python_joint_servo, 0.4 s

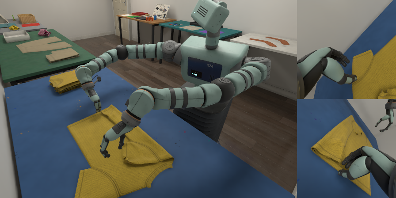R joints 70 76 -58 68 -77 81 82, 591 -382 31, 3 -1 -100, 29 96 0, 14, tips 13 26 105, 18 53 106, 4 53 105. L joints 107 15 -69 35 78 -64 54, 759 -41 128, 14 -3 -99, -97 21 -15, 36, tips 12 -15 105, 18 -64 105, 3 -64 105. Torso joints 149. Base. Camera 959 270 582, -64 -51 -57, -62 78 0
right.servo_j([1.230, 1.329, -1.019, 1.185, -1.349, 1.413, 1.428])
right.gripper.move(0.014)
right.move_thumb(0.013, 0.026, 0.105)
right.move_index(0.018, 0.053, 0.106)
right.move_middle(0.004, 0.053, 0.105)
left.servo_j([1.863, 0.261, -1.202, 0.605, 1.367, -1.110, 0.949])
left.gripper.move(0.036)
left.move_thumb(0.012, -0.015, 0.105)
left.move_index(0.018, -0.064, 0.105)
left.move_middle(0.003, -0.064, 0.105)
torso.move(0.149)
base.move(0.000, 0.000, 0.000)

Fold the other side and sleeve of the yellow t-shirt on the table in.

right.servo_j([1.320, 1.310, -1.046, 1.079, -1.379, 1.546, 1.372])
right.move_middle(0.003, 0.053, 0.104)
left.servo_j([1.865, 0.271, -1.197, 0.615, 1.371, -1.119, 0.948])
left.move_thumb(0.013, -0.014, 0.104)
left.move_middle(0.004, -0.064, 0.105)
